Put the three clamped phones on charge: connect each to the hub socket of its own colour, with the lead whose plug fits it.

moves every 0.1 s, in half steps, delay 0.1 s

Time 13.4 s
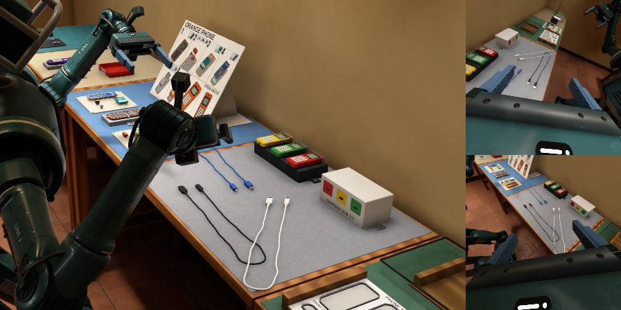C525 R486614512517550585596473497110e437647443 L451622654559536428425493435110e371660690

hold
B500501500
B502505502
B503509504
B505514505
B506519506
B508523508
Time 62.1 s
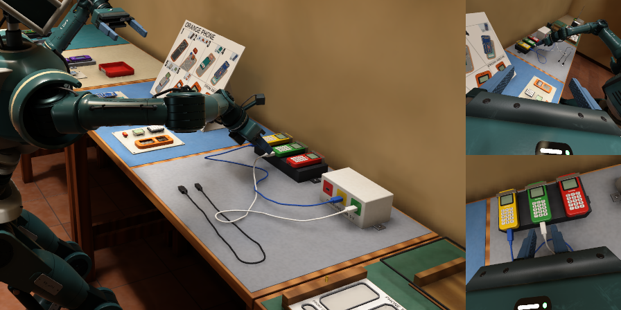C525 R527678655558572537554500416030e477618562 L426622734570536438436492423110e341660756

R462492460498464501500
R463498462498462501500
R463502462498462501500
R465504463498462501500
R466502461498462501500
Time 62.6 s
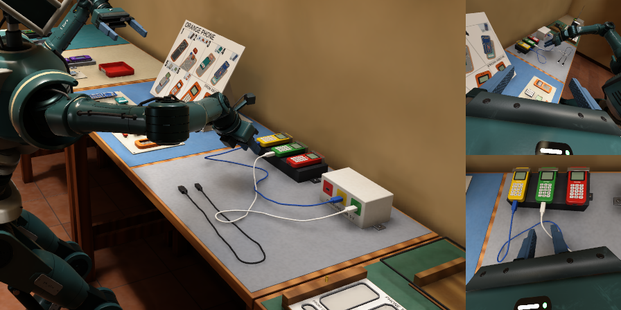C525 R516676645543573553579499439030e468620544 L426622734570536438436492423110e341660756

R464502460498462501500
R462502460498460501500
R464502460498460501500
R464502460498462501500
R462502460498462501500
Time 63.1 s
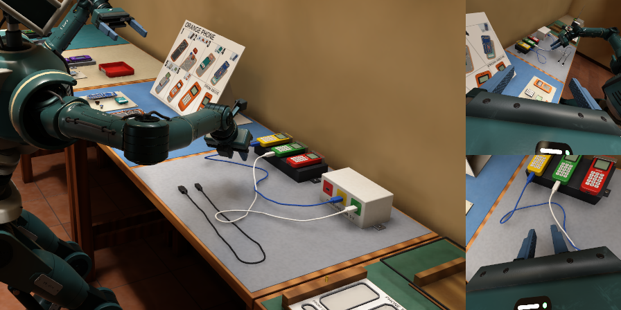C525 R507677634521574563595498470030e459625532 L426622734570536438436492423110e341660756

R462502460498462501500
R462502458498460501500
R462504458498460501500
R463502456498460501500
R463502456498462501500
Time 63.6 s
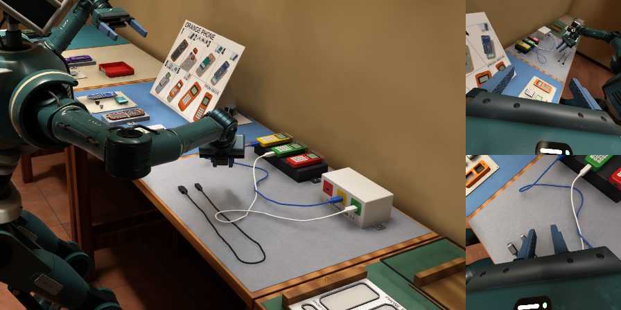C525 R496677622498576565600499505030e453629526 L426622734570536438436492423110e341660756

R460504459498462501500
R459508461498462501500
R458514465498464501500
R459520469498466501500
R457524477498470501500
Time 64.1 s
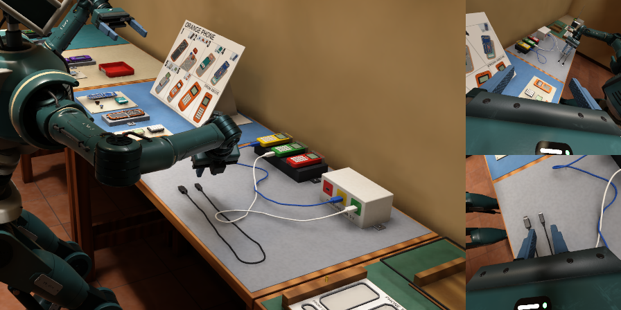C525 R486679611475577559592499539030e449630523 L426622734570536439436492423110e341660756

R459528484498480499500
R469524491498490499500
R485512496
hold
hold
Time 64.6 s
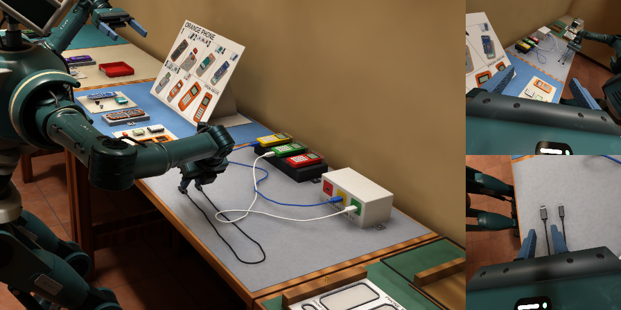C525 R478684608468577555586500550030e447631522 L426622734570536439436492423110e341660756

R494510515500502500500
R487520530500504500500
R485526537500506500500
R482528539500506500500
R484530535500506500500
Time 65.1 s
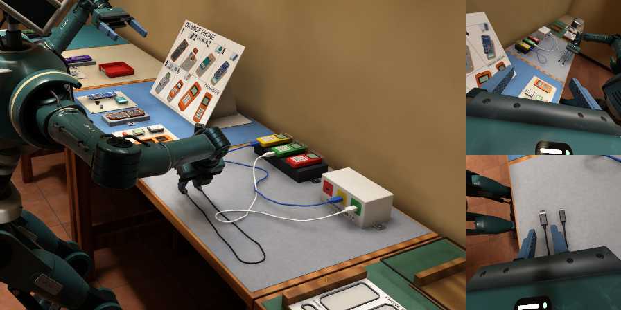C525 R475688614470577556588500548030e450631524 L426622734570536439436492423110e341660756

R488528526
R493522517e514494508
R495516511e511494505
R496508505e506496502
R497506503e502500501
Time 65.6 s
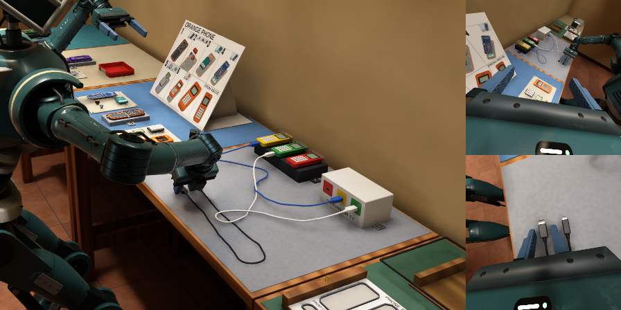C525 R473694620471577556589500546030e453630526 L426622734570536439436493423110e341660756

Re502502501
hold
R497506503500500500470
hold
hold
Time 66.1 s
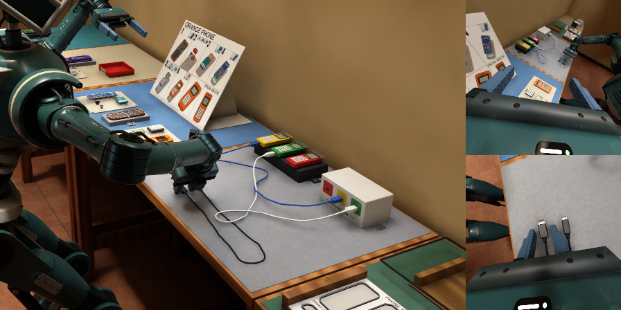C525 R473694620471577556589500546021e453630526 L426622734570536439436493423110e341660756

hold
R501502502
R508482500
R517456499502504501500
R529436494502516501500
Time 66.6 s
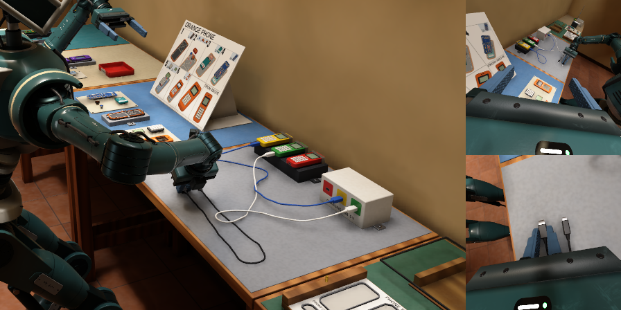C525 R474691620471577556589500546015e453630526 L426622734570536439436492423110e341660756

R540434491500528500500
R551450488500534500500
R561468484500538500500
R568484482500540500500
R568494482501538498500
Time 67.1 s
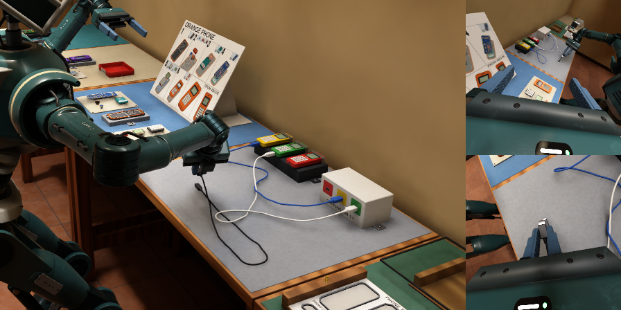C525 R487678617488577562598500519015e448630523 L426622734570536439436492423110e341660756

R570500481501538498500
R570500481500538500500
R570500481500538500500
R568500480498538499500
R569500478499538498500
